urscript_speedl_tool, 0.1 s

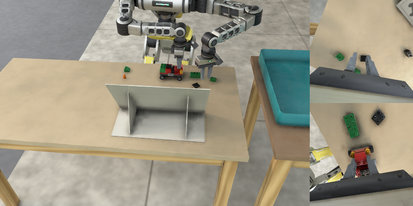R 111 868 1328, 1 100 0, -16 0 -99, 30. L 237 855 1193, 0 100 0, -95 0 -30, 26. Base. Camera 948, -2 65 76, 100 3 0

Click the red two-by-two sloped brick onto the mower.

speedl(in_tool([0.000, 0.000, 0.000, 0.00, 0.00, 0.00]), a=5) # right
rq_move(254) # right
speedl(in_tool([0.000, 0.000, 0.000, 0.00, 0.00, 0.00]), a=5) # left
rq_move(194) # left
set_base([0.000, 0.000, 0.00])
